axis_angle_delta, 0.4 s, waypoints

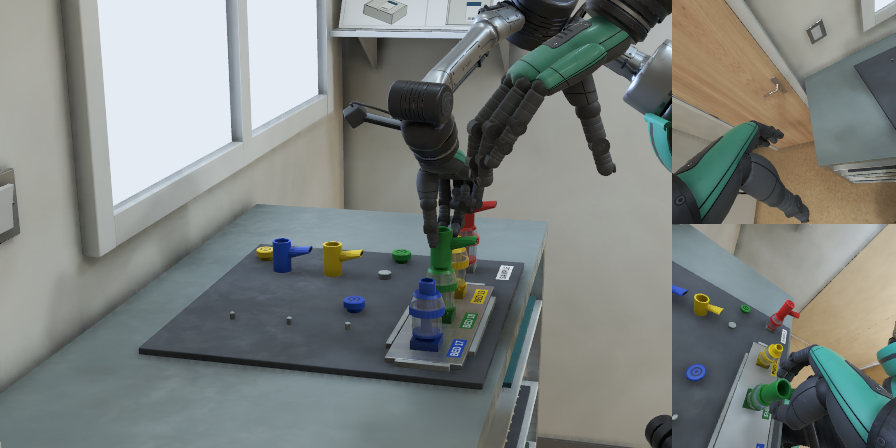R 434 -175 143, 1 1 -100, -56 -83 -1, 36, tips 14 21 124, 24 72 125, 6 72 125, -10 41 59, -22 41 53. L 422 266 336, -1 0 -100, -100 -3 1, 96, tips 15 12 123, 21 -106 124, 4 -106 125, -13 -107 122, -28 -104 102. Base. Camera 678 1174 553, -7 -96 -28, -100 8 -2

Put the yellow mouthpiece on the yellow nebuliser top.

right position: 0.0 0.0 1.5; gripper: 4.2; thumb: 0.0 -0.3 0.0; index: 0.0 0.4 0.0; middle: 0.0 0.3 0.0; ring: 0.0 -0.1 0.6; little: 0.0 -0.1 0.5
left position: 0.0 0.0 0.0
base: 0.0 0.0 0.0
